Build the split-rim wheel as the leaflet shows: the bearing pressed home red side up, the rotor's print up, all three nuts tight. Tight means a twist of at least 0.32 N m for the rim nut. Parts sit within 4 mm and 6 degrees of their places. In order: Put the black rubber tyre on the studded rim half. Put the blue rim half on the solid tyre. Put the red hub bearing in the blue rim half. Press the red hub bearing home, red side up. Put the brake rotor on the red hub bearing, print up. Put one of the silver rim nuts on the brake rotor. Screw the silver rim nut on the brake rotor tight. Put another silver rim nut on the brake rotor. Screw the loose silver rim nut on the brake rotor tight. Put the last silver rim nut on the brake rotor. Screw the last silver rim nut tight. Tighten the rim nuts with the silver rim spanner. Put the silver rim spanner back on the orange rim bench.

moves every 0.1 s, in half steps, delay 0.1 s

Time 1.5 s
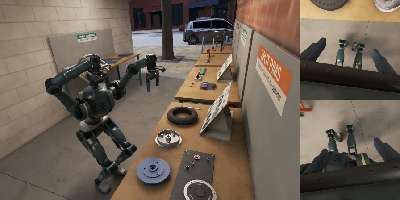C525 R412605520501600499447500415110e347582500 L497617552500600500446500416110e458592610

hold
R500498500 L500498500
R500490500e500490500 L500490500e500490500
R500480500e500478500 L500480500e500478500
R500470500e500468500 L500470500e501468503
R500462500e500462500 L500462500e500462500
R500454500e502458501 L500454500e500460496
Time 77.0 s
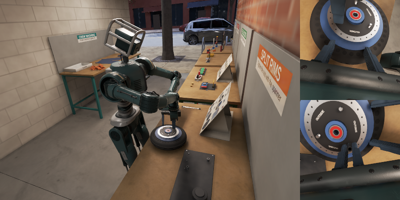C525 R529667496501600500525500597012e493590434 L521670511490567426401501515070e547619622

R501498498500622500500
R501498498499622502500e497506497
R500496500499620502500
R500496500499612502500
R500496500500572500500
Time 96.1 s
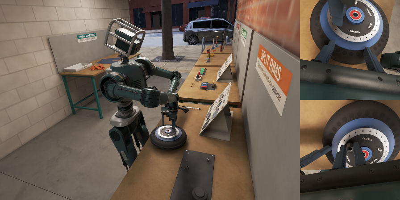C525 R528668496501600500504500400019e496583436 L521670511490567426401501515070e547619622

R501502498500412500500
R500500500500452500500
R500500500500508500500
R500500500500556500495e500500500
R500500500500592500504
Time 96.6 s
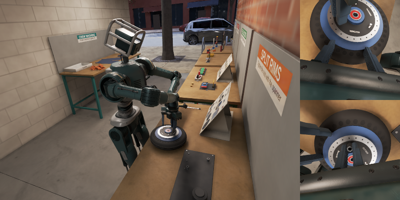C525 R528668496501600500544499410013e496583436 L521670511490567426401501515070e547619622

R501500498500612500500
R501500498500620500500e501504503
R501500498499620502500
R501500498499620502500
R501500498500622500500
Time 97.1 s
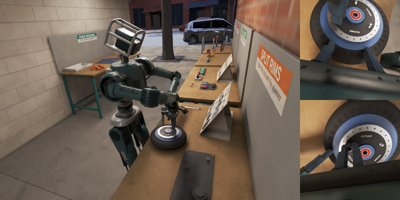C525 R528668496501600500444500417012e495584435 L521670511490567426401501515070e547619622

R501500498500622500500
R501500498500620500500e501504503
R501500498500620500500
R501500498499620502500
R501500498499620502500
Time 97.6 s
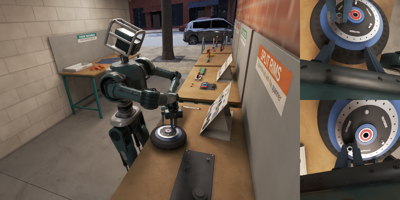C525 R528668496501600500401501514012e495587435 L521670511490567426401501515070e547620622

R501500498500622500500
R501500498500622500500e499508497
R501500498499622502500
R501500498499620502500
R500500500500620500500e497506497
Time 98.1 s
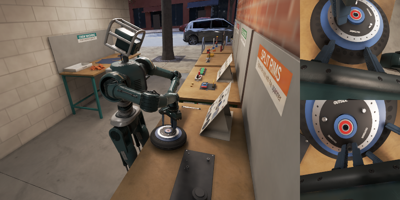C525 R529668496501600500470501596012e494590434 L521670511490567426401501515070e547619622

R500500500500620500500
R500500500499620502500
R500500500499622502500
R500500500500622500500e497506497
R500500500502622501500
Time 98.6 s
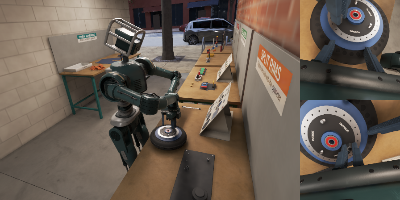C525 R528668496501600499573500568012e493592433 L521670511490567426401501515070e547619622

R500500500502612501500
R500500500500570500500
R500500500500526500500
hold
hold
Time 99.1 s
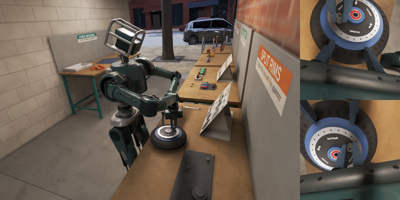C525 R528668496501600500600499509012e493594433 L521670511490567426401501515070e547619622

R500500500500482500510
R500500500500460500507
R500500500500428500500
R503502499500398500500e505488504
R503502499500382500500
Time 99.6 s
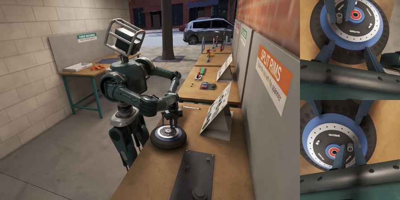C525 R528668496501600500588499547019e493593433 L521670511490567426401501515070e547619622

R500500500500380500500
R500500500500380500500e505486504
R501500498500378500500
R503500499500380500500
R500502500500378500500e504488502
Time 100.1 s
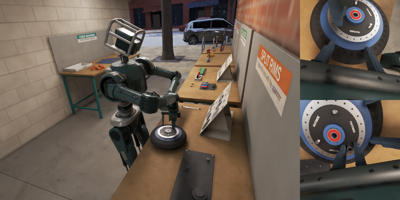C525 R528668496501600499496501600019e494589434 L521670511490567426401501515070e547619622

R500502500500380500500
R502500501500380500500
R503500499502378501500
R501500498502378501500e500488500
R501500498500380500500
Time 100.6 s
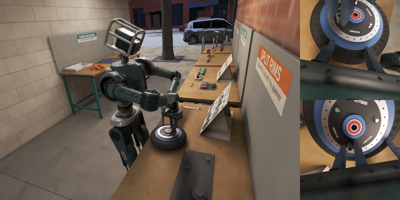C525 R528668496501600500408501540019e495587435 L521670511490567426401501515070e547619622

R500500500501380498500
R502502501500378500500e502490501
R501502498500378500500
R500500500500380500500
R500500500500380500500e500490500
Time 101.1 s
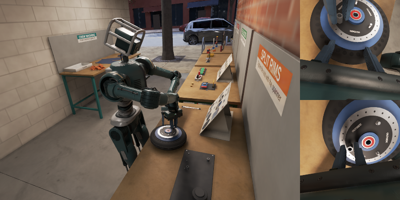C525 R528669496501600499425500434019e495585435 L521670511490567426401501515070e547619622

R502500501500380500500
R502500501500378500500
R501500498500378500500e504490506
R501502498500384500489
R502500501500414500500
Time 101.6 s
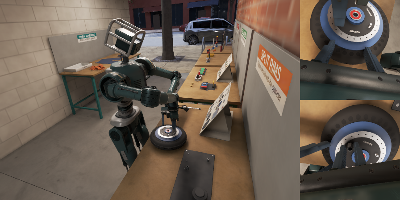C525 R528668496501600499526499403019e496582436 L521670511490567426401501515070e547619622

R502500501500452500500
R500500500500506500500
R500500500500556500500
R500500500500594500500
R500500500500612500496e500502500
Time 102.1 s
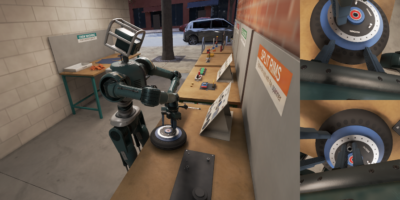C525 R528668496501600499529499404013e496583436 L521670511490567426401501515070e547619622

R500500500502620501500
R501500498502622501500
R501500498500620500500
R501500498499620502500e500504500
R501500498499622502500
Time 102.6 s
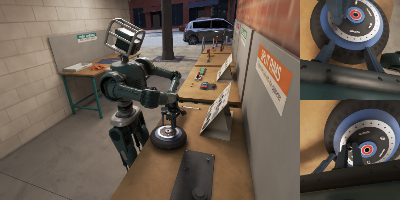C525 R528668496501600500427500431012e495585435 L521670511490567426401501515070e547619622

R501500498500622500500
R501500498500620500500
R501500498500620500500
R501500498500620500500e497504497
R501500498499622502500
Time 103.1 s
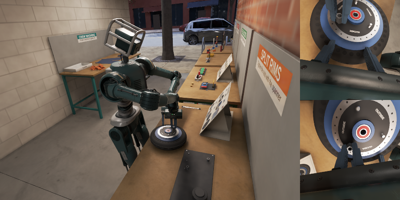C525 R528669496501600500407501536012e494587434 L521670511490567426401501515070e547619622

R501500498499622502500
R501500498500622500500
R500500500500620500500e500504500
R500500500499620502500
R500500500499620502500
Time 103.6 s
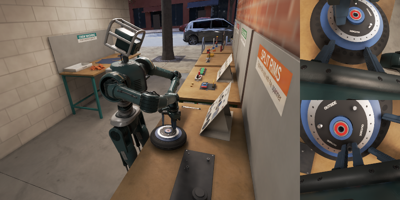C525 R529669496501600499492501600012e494589434 L521670511490567426401501515070e547619622

R500500500500622500500
R500500500500622500500
R500500500502620501500e495508496
R500500500502620501500
R500500500499612502500
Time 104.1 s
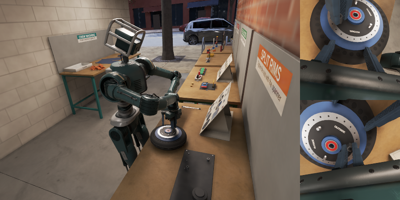C525 R528669496501600500587499550012e493593433 L521670511490567426401501515070e547619622

R500500500499572502500
hold
hold
hold
R500500500500486500510
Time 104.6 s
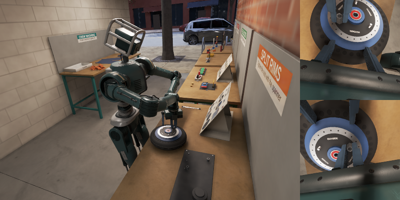C525 R528669496501600499600499509012e493594433 L521670511490567426401501515070e547619622

R500500500500466500507
R501500498500436500500
R503502499502410501500e505486504
R502502501500398500500
R500500500500400500489
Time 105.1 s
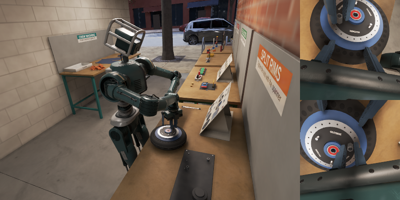C525 R529669496501600500580500559019e494592434 L521670511490567426401501515070e547619622

R500500500500424500500
R501500498500456500500
R501500498500502500500
R501500498500544500494
R503500499500572500500
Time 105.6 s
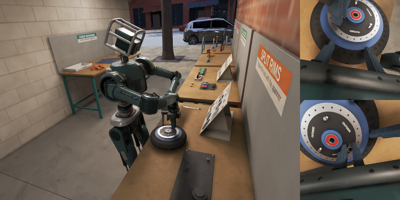C525 R528669496501600499553500585014e493592434 L521670511490567426401501515070e547619622

R501500498500586500500e498506499
R501500498500592500500
R501500498500588500500
R501500498500568500500
R501500498499544502500e502498501
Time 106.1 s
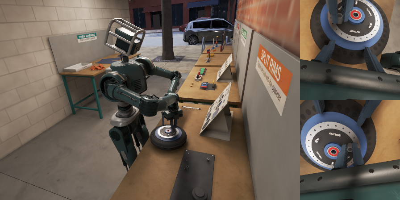C525 R528669496501600500597499524014e493594433 L521670511490567426401501515070e547619622

R501500498499522502500
R501500498500508500500
hold
R501500498500502500500
R501500498500502500510
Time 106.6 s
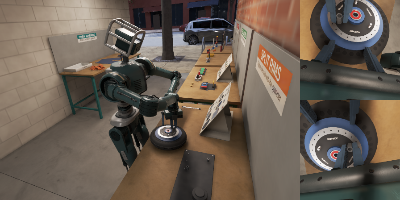C525 R528669496501600500599499510014e493594433 L521670511490567426401501515070e547619622

R501500498500502500508
hold
hold
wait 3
R502494501
R501484498500498500508
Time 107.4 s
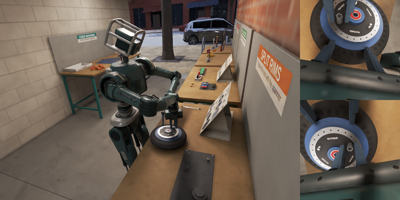C525 R528669496501600500600499509022e493593433 L521670511490567426401501515070e547619622

R502472490500494500500
R504466476500488500500
R509476440500472500500
R514490408500456500500
R518504385500446500500
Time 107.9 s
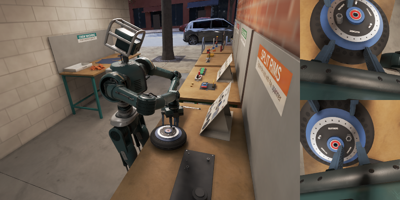C525 R530662487501600499597499525030e485589426 L521670511490567426401501515070e547619622

R517514378500442500500
R518522375500438500500e445496467
R518528375500438500500
R519532377498438499500
R518538379498436499500
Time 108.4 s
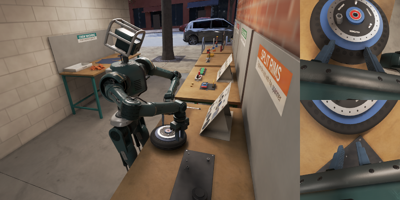C525 R534667454500600500570500571030e471590418 L521670511490567426401501515070e547619622

R518540381498438499500
R516536389500442500500
R513528416500456500500
R510518443498470499500
R505508474498484499500
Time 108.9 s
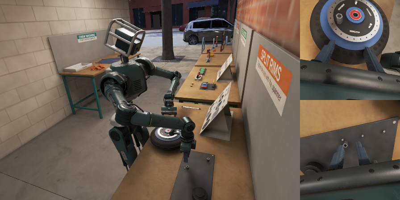C525 R537676426500600500529500596030e468594417 L521670511490567426401501515070e547619622

hold
hold
hold
hold
R502506501
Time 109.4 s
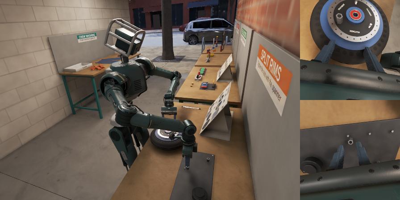C525 R538676424500600499524501597030e468594417 L521670511490567426401501515070e547619622

R502512501500500500494
R502522501
R501530503
R499532502
R500530500
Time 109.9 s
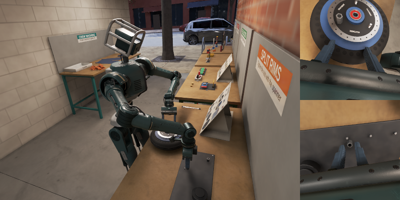C525 R538682425500600499524501597024e469597418 L521670511490567426401501515070e547619622

R501524498
R503514499
R502506501
hold
R500502500
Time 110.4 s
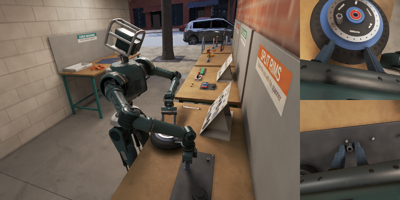C525 R538685425500600499524501597024e470599419 L521670511490567426401501515070e547619622

R501502498500502500476
hold
R500500500500500500500
hold
hold
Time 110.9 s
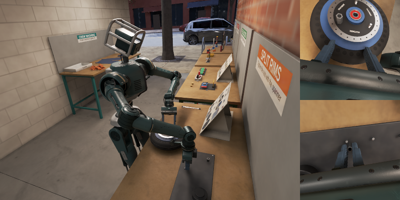C525 R538685425500600499525501597012e470599419 L521670511490567426401501515070e547619622

hold
R503494499
R501486503500496500500
R495474511500480500500e493480495
R491466520500460500500
R486464536500434500500
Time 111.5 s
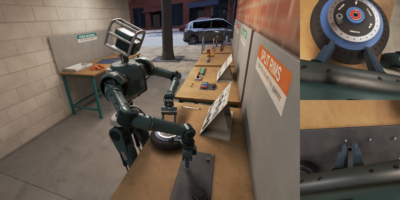C525 R537680427501600499510501600012e468595418 L521670511490567426401501515070e547619622

R481468548502412501500
R479470557502400501500
R477472558500396500500e491484496
R476474559500394500500e495482498
R476474559500396500500e499480497
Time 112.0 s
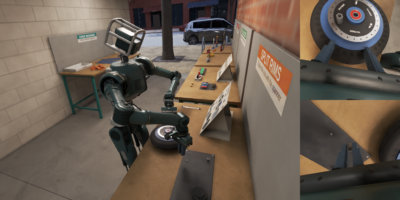C525 R531672442501600499427501569012e465591416 L521670511490567426401501515070e547619622

R476472559500396500500
R476472559499394502500 L503516503
R478472560501394503500
R478476560502396501500
R477482562500396500500e514486504
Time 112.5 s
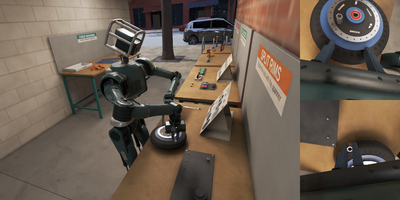C525 R525664458501600499403501478012e466588416 L521670511490567426401501515070e547620622

R474488563500396500500e522486510
R474494565502394501500e526488511
R474498563502394501500
R476496564500396500500
R474498565500396500500
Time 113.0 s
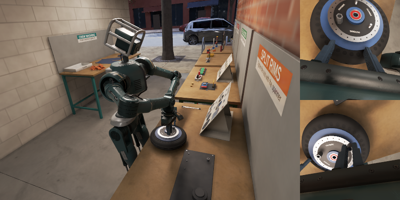C525 R518662476501600499464500407012e473585419 L521670510490567426401501515070e547619622

R474496565500396500500
R474496563500396500500e543488526
R477498562500400500500
R479498558502406501500
R482498545502428501500
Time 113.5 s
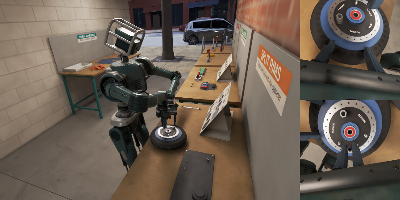C525 R511661493501600500555499416012e485583426 L521670511490567426401501515070e547619622

R488500527500454500500
R494500513500478500500
hold
hold
hold
hold
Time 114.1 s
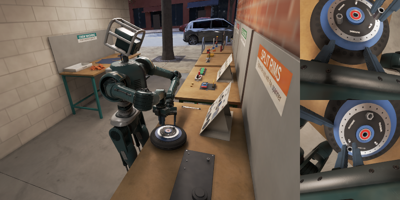C525 R509661497501600500572499430012e488583429 L521670510490567426401501515070e547619622

hold
R503502499
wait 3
R500506500
R500512500
R500518500
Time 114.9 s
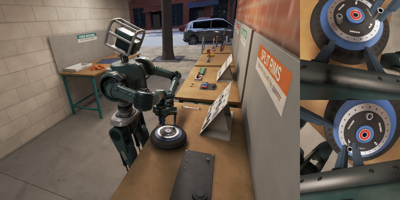C525 R509662497501600500572499430012e488584429 L521670510490567426401501515070e547619622

R500524500
R500524500
R500520500
R500514500
R503510499500504500500
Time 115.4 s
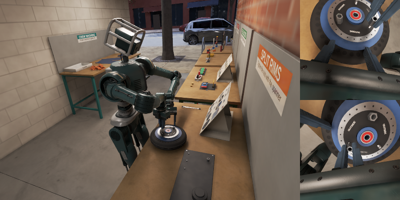C525 R509667497501600500571499430012e489587429 L521670511490567426401501515070e547619622

R503508499500532500500
R503508499500566500500e499508497
R503508499500594500500
R503506499500612500500
R503506499502620501500
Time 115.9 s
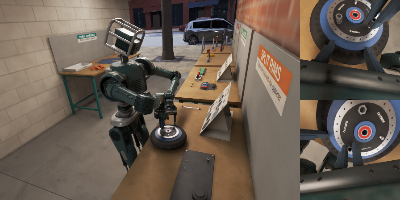C525 R509667497501600499526499403012e488590429 L521670511490567426401501515070e547619622

R503506499502622501500
R503506499500622500500
R503506497499622502500
R503506497502622501500e491520496
R502504496500622500500
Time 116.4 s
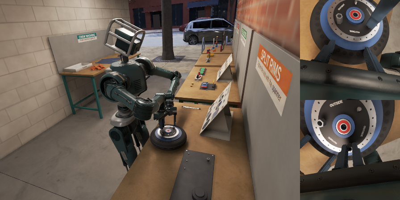C525 R509667497501600500424500435012e486596428 L521670511490567426401501515070e547619622

R502504496500622500500
R502504496500622500500
R502504496499622502500
R502504496499624502500e494520499
R502502496500622500500
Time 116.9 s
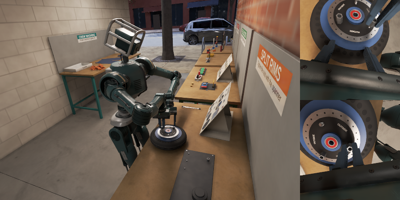C525 R509668497501600500408501540012e484602427 L521670511490567426401501515070e547619622

R502502496500622500500
R502502496499622502500
R501502498499622502500
R501500498500622500500e491520500
R501500498500622500500
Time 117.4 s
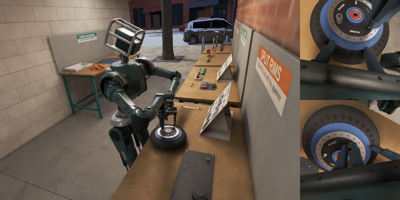C525 R509668497501600500497500600012e482609427 L521670511490567426401501515070e547619622

R501500498499622502500
R501498498501620503500
R501498498502620501500
R501498498500612500500e493516501
R501496498500572500500
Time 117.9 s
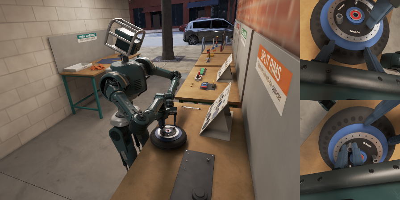C525 R509668497501600500588499547012e479615428 L521670511490567426401501515070e547619622

R501496498500526500500
hold
hold
R501498498500484500510
R501500498500462500507
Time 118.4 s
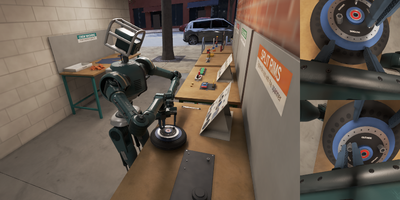C525 R509668497501600500596499528012e479615428 L521670511490567426401501515070e547619622

R503502499500426500500
R502502501500394500500
R502500501500382500500
R500500500500380500500e512470497
R500502500500378500500
